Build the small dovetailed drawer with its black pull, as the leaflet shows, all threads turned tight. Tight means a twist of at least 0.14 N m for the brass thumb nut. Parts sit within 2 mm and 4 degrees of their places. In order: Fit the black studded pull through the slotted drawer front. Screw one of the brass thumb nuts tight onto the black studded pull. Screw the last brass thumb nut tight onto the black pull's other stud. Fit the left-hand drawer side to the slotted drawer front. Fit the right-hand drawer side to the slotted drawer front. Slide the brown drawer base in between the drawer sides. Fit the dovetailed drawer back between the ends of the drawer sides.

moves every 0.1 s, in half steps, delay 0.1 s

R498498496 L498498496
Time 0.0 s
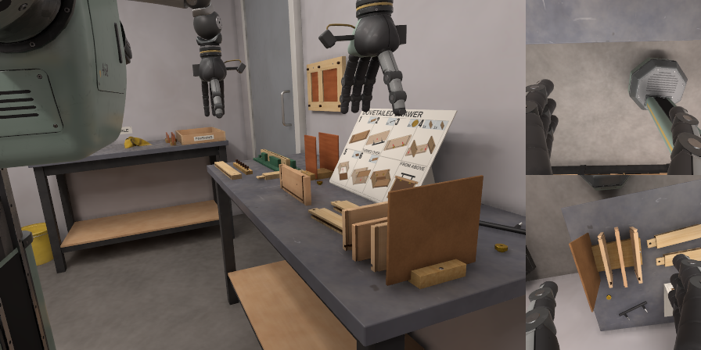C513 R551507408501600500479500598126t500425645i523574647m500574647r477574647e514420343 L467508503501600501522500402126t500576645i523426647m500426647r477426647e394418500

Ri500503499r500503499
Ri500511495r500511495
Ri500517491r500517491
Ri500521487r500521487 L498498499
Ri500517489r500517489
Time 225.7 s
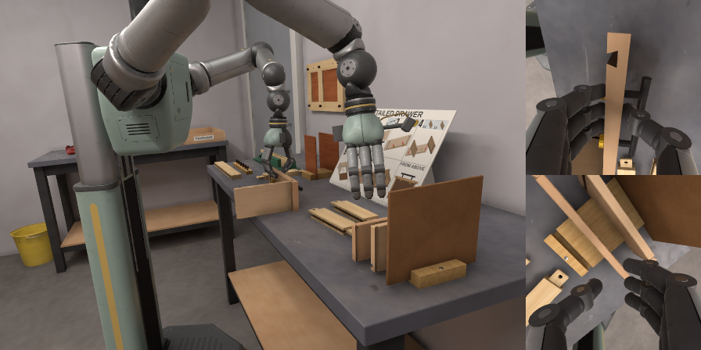C513 R551548415505598480478482404024t500478644i523520646m500520647r477520646e487448398 L510563532493599490596509526012t500516645i523486646m500486645r477486646e501462605

R523500453490442509500
R524500457490446509500
R518506466491456507500e509514499
R509518480495472502500e510526491
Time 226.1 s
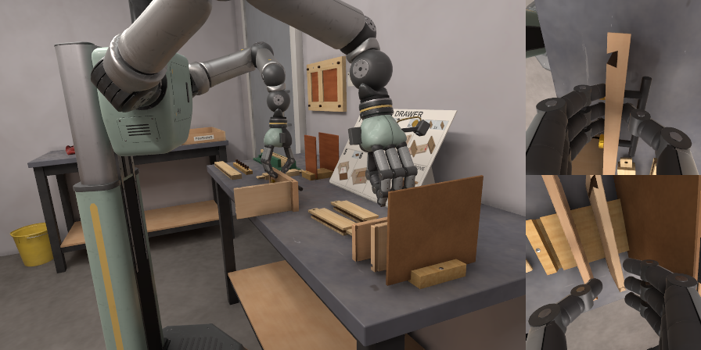C513 R557549405507597476520475405024t500478644i523520646m500520647r477520646e488450398 L510563532493599490596509526012t500516645i523486646m500486645r477486646e501462605

R502522488497484501500
hold
hold
R499498504
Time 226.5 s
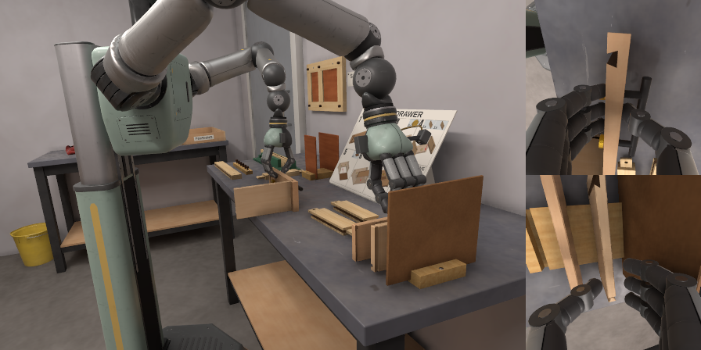C513 R558552402508596475530474408024t500478644i523520646m500520647r477520646e489453396 L510563532493599490596509526012t500516645i523486646m500486645r477486646e501462605

hold
R500506500m500499500
R501518498496500499500t500504499i500498499m500497499r500498499
R499528497t500499500i500501500m500499500r500499500
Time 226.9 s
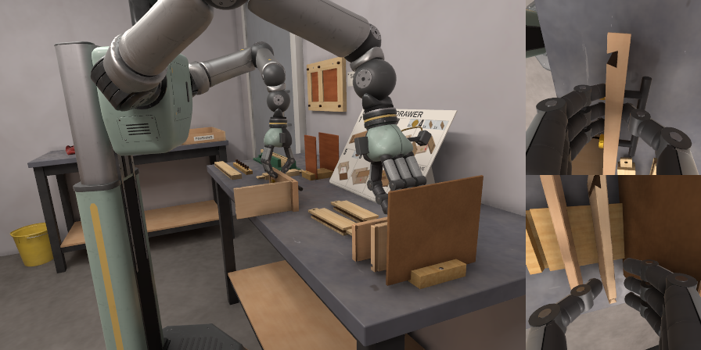C513 R558554402508596475530473408024t500478644i523520646m500520647r477520646e489453396 L510563532493599490596509526012t500516645i523486646m500486645r477486646e501462605

R498530499497500497500t500504499i500498499m500498499r500498499
R498528499t500507498i500496499m500496499r500496499e508528494
R499526502t500511497i500494499m500494499r500495499e508532494
R498520499m500495499e508524496
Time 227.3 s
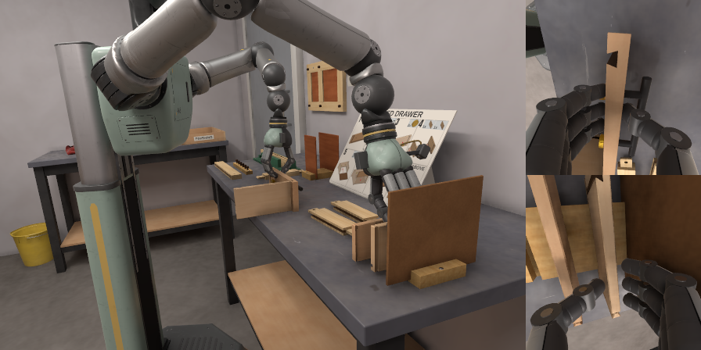C513 R558560402510596473529471409016t500483643i523517645m500517646r477517645e491457396 L510563532493599490596509526012t500516645i523486646m500486645r477486646e501462605

Rt500495502i500503501m500503501r500503501e506512500
Rt500491503m500505501
Rt500490503i500505501m500506501r500504501
Rt500497502i500498501m500497501r500497501
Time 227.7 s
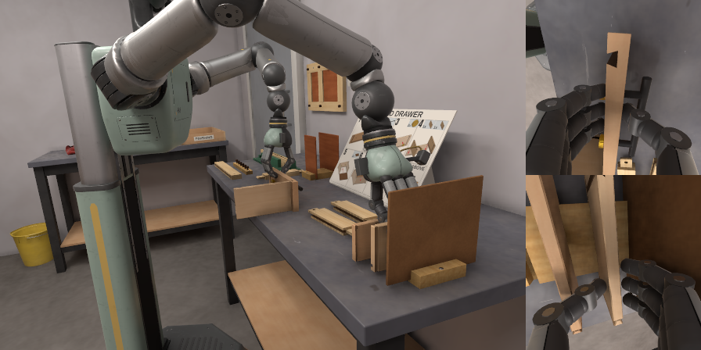C513 R558562402510596473529471409018t500482644i523518646m500518646r477518646e491460395 L510563532493599490596509526012t500516645i523486646m500486645r477486646e501462605

Rt500499500m500496500
Ri500496500m500495500r500495500
Ri500495500m500494500r500494500 Lr500510497
Ri500495500m500495500r500495500
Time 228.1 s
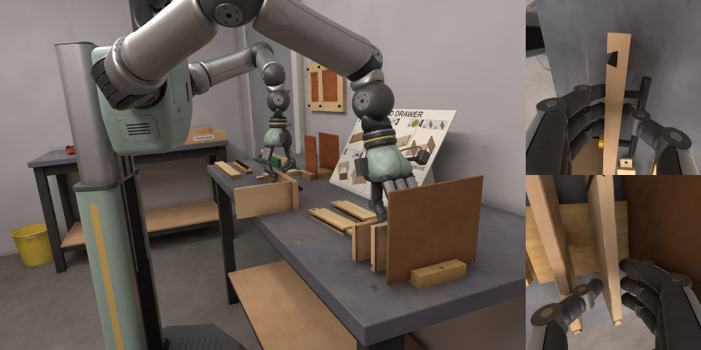C513 R558562402510596473529471409017t500479645i523515647m500515647r477514647e491460395 L510563532493599490596509526012t500516645i523486646m500486645r477486646e501462605

Ri500495500m500496500r500496500
Rt500506499i500498499m500497499r500497499
Rt500516495i500494497m500493497r500493497
Rt500502500i500499500m500499500r500499500
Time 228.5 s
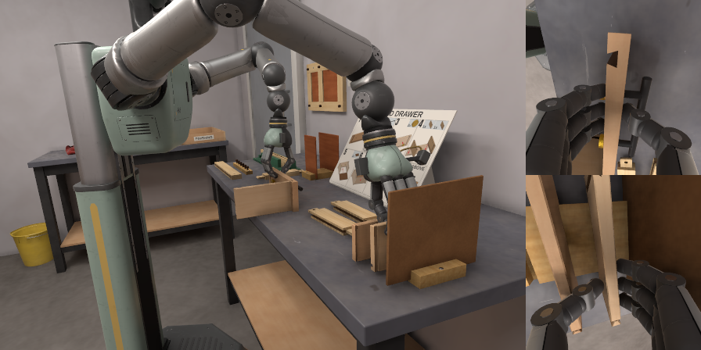C513 R558562402510596473529471409011t500481644i523511646m500510647r477510647e491460395 L510563532493599490596509526012t500516644i523486646m500486645r477486646e501462605

Rt500503499i500498500m500497499r500497499
Rt500512495i500493498m500492497r500491497
Rt500522490i500488495m500487494r500486494
Rt500523489i500488495m500487494
Rt500523488i500488495m500486494r500486494
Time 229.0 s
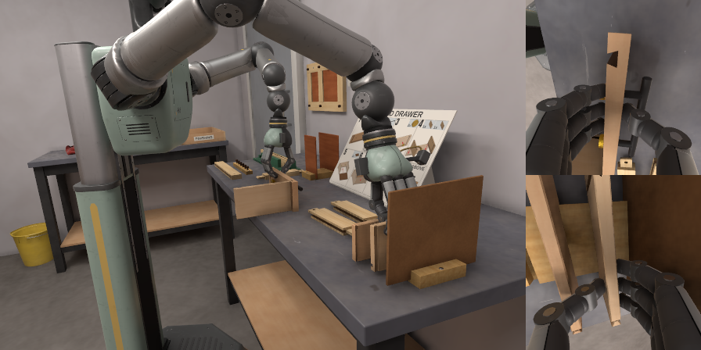C513 R558562402510596473529471409007t500484644i523509646m500508646r477508646e491460395 L510563532493599490596509526012t500516644i523486646m500486645r477486646e501462605

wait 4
R499496504
hold
Lt500479491
hold
hold
R497480501 L497504501t500489496i500506498m500507498r500505499
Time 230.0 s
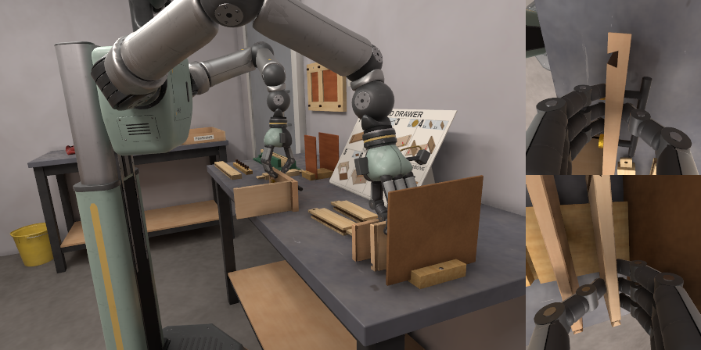C513 R558562402510596473529471409006t500484644i523508646m500508646r477508646e491460395 L510563532493599490596509526012t500516645i523486646m500486645r477486646e501462605

R497460503 Lt500500499i500500501m500501500r500501500
R497442509501502498500 Lt500501500i500499500m500499500r500499500
R492432516503506499500 L497504503
R487416536503516497500 Lt500501500i500499500m500499500r500499500
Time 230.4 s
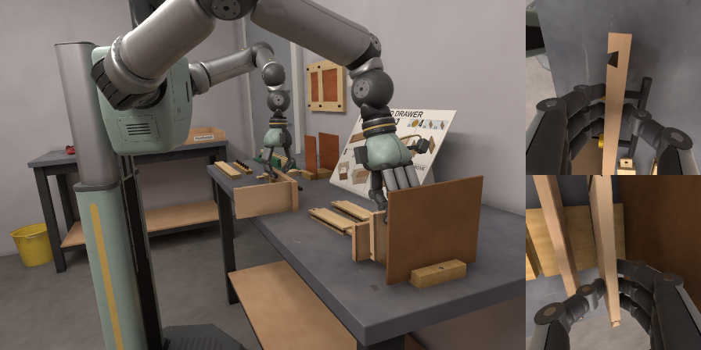C513 R558555402510596473529471409006t500484644i523509646m500508646r477508646e490457395 L510563532493599491596509526015t500518645i523485647m500485646r477485647e501462605

R479412554506526496500e493456521 L497496503i500499500m500499500r500499500
R468428578508540494500e495450532 L499480504t500505500i500495500m500495500r500495500
R458454595513552494500t500522489i500487494e499462532 L499462510t500502500i500498500m500498500r500498500
R453472604513558492500e502466530 L493460538t500504500i500496500m500496500r500495500
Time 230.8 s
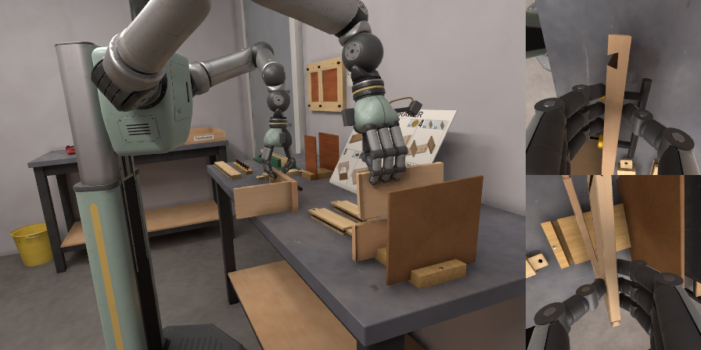C513 R554539413508597476510475404006t500484644i523509646m500508646r477508646e487447398 L510562533493599491596510526019t500519645i523483647m500483646r477483647e500461605

R451480604513560492500e501466532 L480468569503500499500t500506500i500494500m500494501r500494500
R449480607513560492500e501470532 L472478592504500499500
R451480608515560493500e505480529 L468484603504498499500
R451480608515562495500e504476535 L466488609504498499500i500498500m500498500
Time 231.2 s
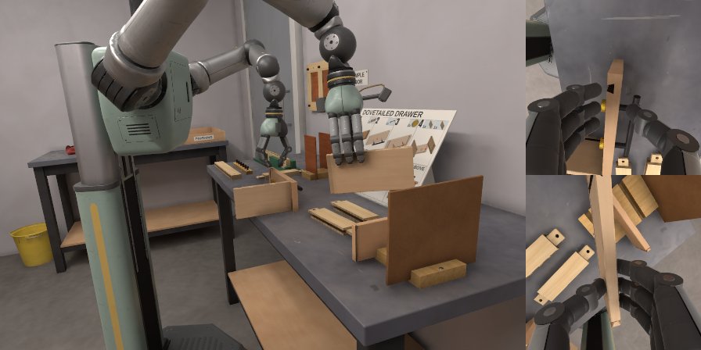C513 R544534436505598483466485407006t500484644i523508646m500508646r477508646e486440404 L506555545493599492596509526030t500525645i523477647m500477647r477477647e491458617

R452480606513562498500e510482537 L466490609506500500500
R453480604513562498500e514494533 L466488609506500500500
R451482602513562498500e511490534 L468488603506500500500
R452484600511562500500e509486539 L473490584
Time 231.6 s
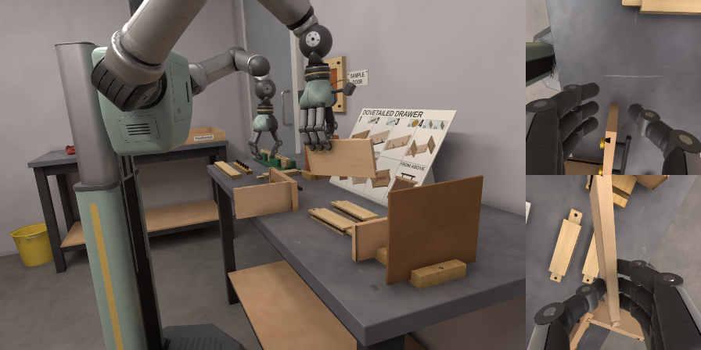C513 R534530460502600491428495431006t500484644i523509646m500508646r477508646e488436411 L499553569494600495596508527034t500527645i523475647m500475647r477476647e472461635

R453488596510562501500e515494537 L479492560504500499500
R454496590511562504500e521510531 L489496532
R458502583511564504500e525518526
R458508578511564506500e527522526
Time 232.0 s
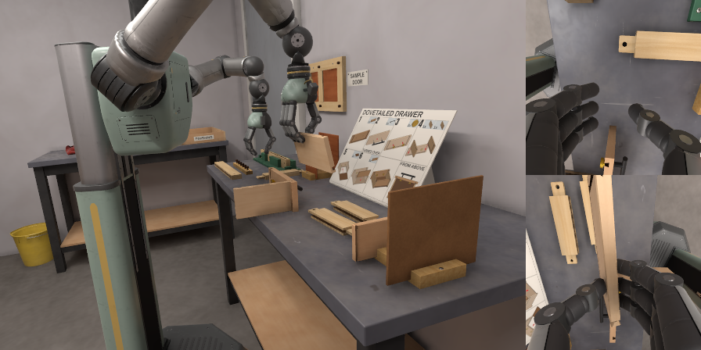C513 R524527482499600499405499470006t500484644i523509646m500508646r477508646e490435419 L494551583494600496596507527034t500527645i523475647m500475647r477475647e459467643

R458508578510564508500
R455508580510562508500
R456508578508562507500
R456508578508562507500
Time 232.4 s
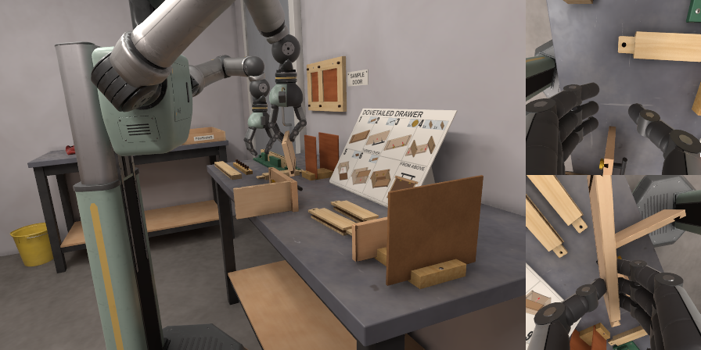C513 R515530500495600508401494516006t500484644i523509646m500508646r477508646e496440425 L495552583494600497596507527034t500527645i523475647m500475647r477475647e460467643

R458508576507562509500
R458508576508562513500e523524542
R458508578507562515500
R456506578507562517500
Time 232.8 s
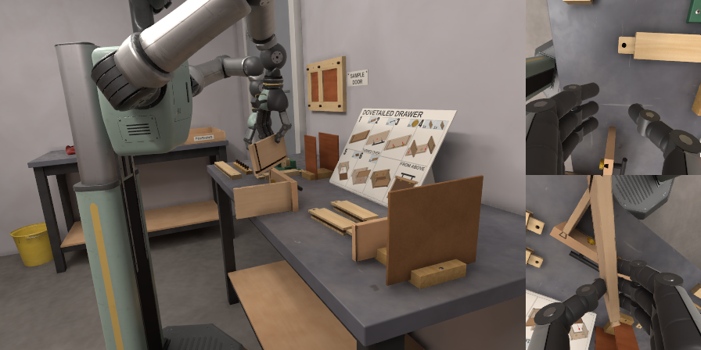C513 R506532517494599515420486558006t500484644i523508646m500508646r477508646e502445433 L495552583494600497596507528034t500527645i523475647m500475647r477475647e460466643

R457508574507560517500
R460508571505556515500
R463508563506552513500
R473510546505538510500
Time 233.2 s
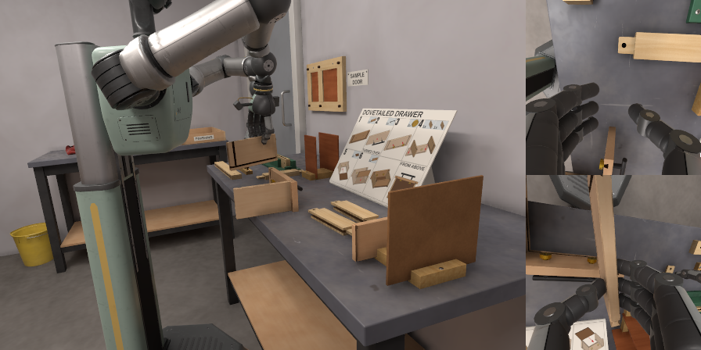C513 R497534534491597523455475586006t500484644i523508646m500508646r477508646e506452444 L495552583494600497596507528034t500527645i523475647m500475647r477475647e460466643

R482514528502524505500
R492510512501510503500
Ri500486493m500487494
hold
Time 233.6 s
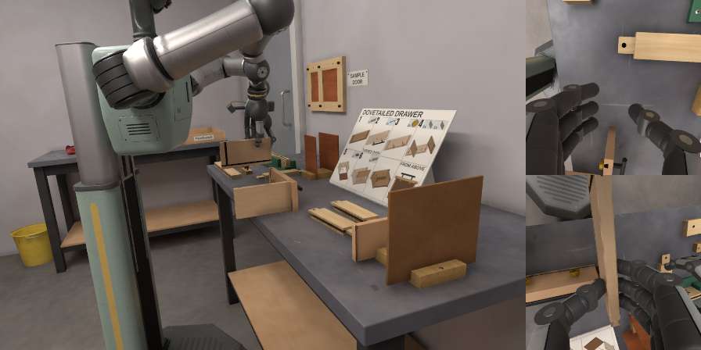C513 R493537542491596527474471592006t500484644i523508646m500508646r477508646e508456450 L495552583494600497596507528034t500527645i523475647m500475647r477475647e460466643

hold
hold
R497498497
R498498495 L497496497
R498498495
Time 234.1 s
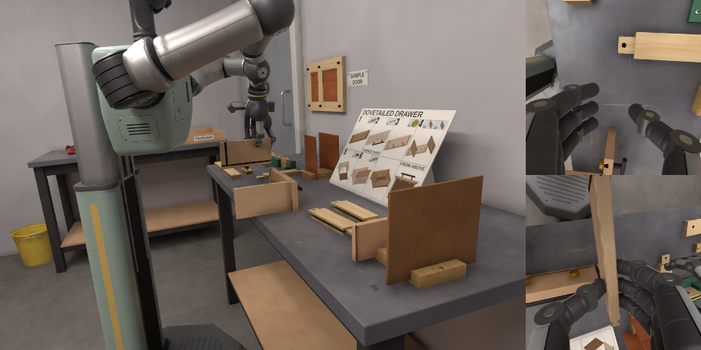C513 R493537542491596527474471592006t500484644i523508646m500508646r477508646e508456449 L495552583494600497596507528034t500527645i523475647m500475647r477475647e460466643

hold
hold
R497506501496502499500
R495514502495502496500
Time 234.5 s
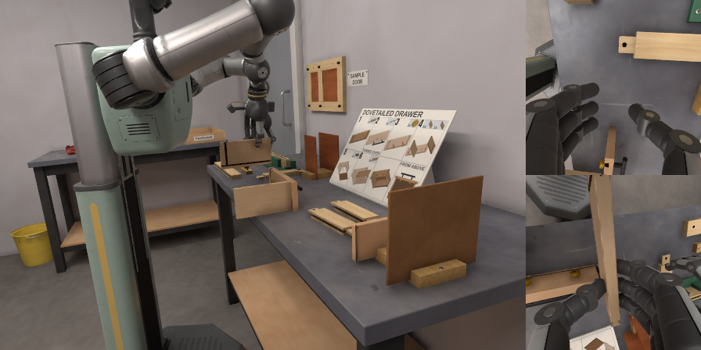C513 R493537541491596527474471592006t500484644i523508646m500508646r477508646e508456449 L495551583494600497596507528034t500527645i523475647m500475647r477475647e460466643

R494516504493502495500e495492526
R496514505493502495500
R497508501
hold
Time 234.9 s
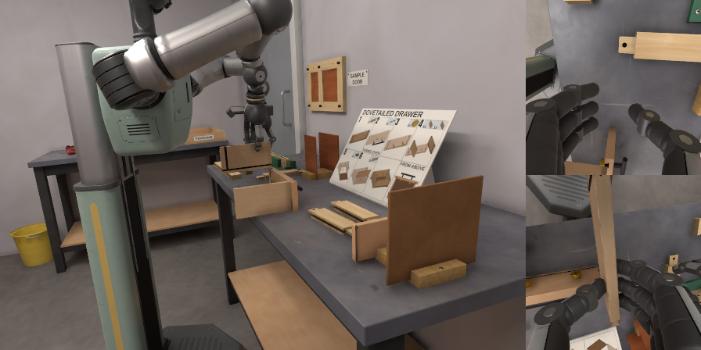C513 R493541543494597522475477594006t500484644i523508646m500508646r477508646e507455454 L495551583494600497596507528034t500527645i523475647m500475647r477475647e460466643

hold
hold
R498502499497500501500
R497506501
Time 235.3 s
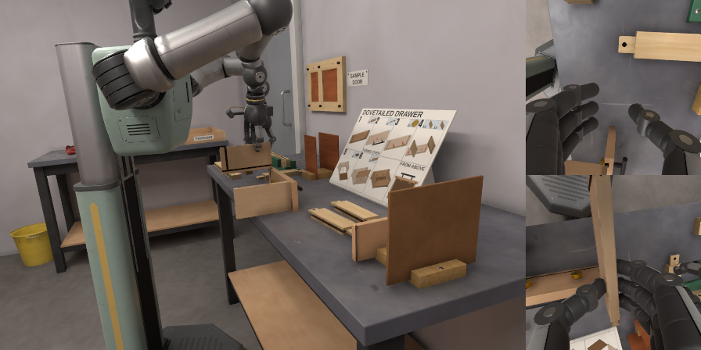C513 R493541543494597522475477594006t500484644i523508646m500508646r477508646e507455455 L495551583494600497596507528034t500527645i523475647m500475647r477475647e460466643

R498510499497498501500
R499512497
R499508497
hold
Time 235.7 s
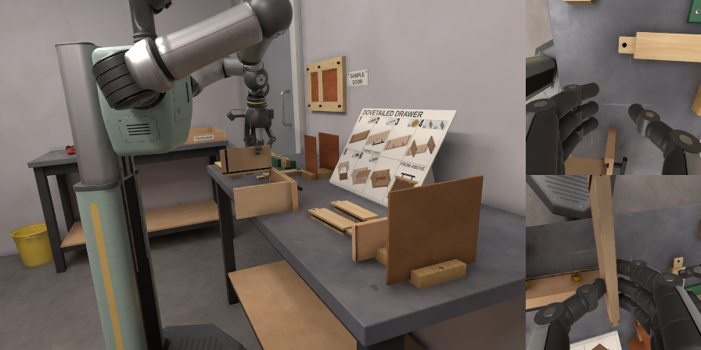C513 R493544543493598520474478594006t500484644i523508646m500508646r477508646e507456456 L495551583494600497596507528034t500527645i523475647m500475647r477475647e460466643

hold
hold
R499518497
R499540497
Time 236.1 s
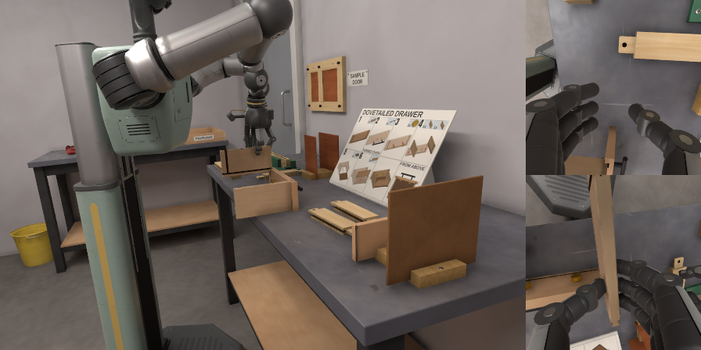C513 R493544543493598521474478594006t500484644i523508646m500508646r477508646e507457456 L495551583494600497596507528034t500527645i523475647m500475647r477475647e460466643

R498550499499502502500
R501550498
R501548498
R499546497
